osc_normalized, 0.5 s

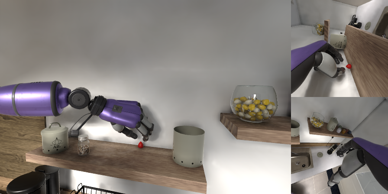R 663 4 1768, 0 0 -100, 100 0 0, 168, tips 26 -19 216, 37 182 218, 7 183 219, -22 184 213, -49 181 180. L 753 735 1443, 63 34 -70, -60 78 -17, 32, tips 26 -53 217, 41 -111 219, 11 -111 219, -18 -70 116, -38 -68 105. Camera 395 86 1716, 51 85 -10, 86 -51 1

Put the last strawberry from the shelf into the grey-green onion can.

[-0.001, 0.000, 0.000, 0.000, 0.000, 0.000, -1.00, 0.000, 0.000, 0.000, 0.000, 0.000, 0.000, 0.000, 0.000, 0.000, 0.000, 0.000, 0.000, 0.000, 0.000, 0.000, 0.002, 0.017, -0.027, 0.011, -0.051, 0.002, 0.63, 0.000, 0.000, 0.000, 0.000, 0.000, 0.000, 0.000, 0.000, 0.000, 0.000, 0.000, 0.000, 0.000, 0.000, 0.000]
